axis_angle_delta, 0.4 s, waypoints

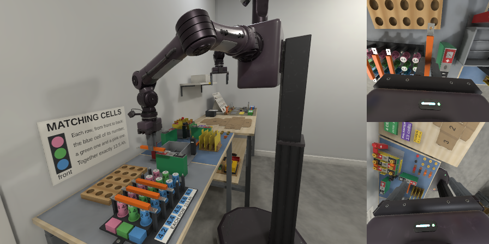R 381 -319 404, 0 0 -100, -82 -57 0, 110. L 387 466 152, 0 0 -100, 14 -99 0, 14. Base. Camera -102 951 407, 54 -81 -22, -84 -54 -5

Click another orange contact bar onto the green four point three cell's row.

right position: 0.0 0.0 0.0
left position: -8.2 5.4 -0.2; rotation: -0.12 0.99 -0.02 0.2; gripper: 0.0
base: 0.0 0.0 0.0
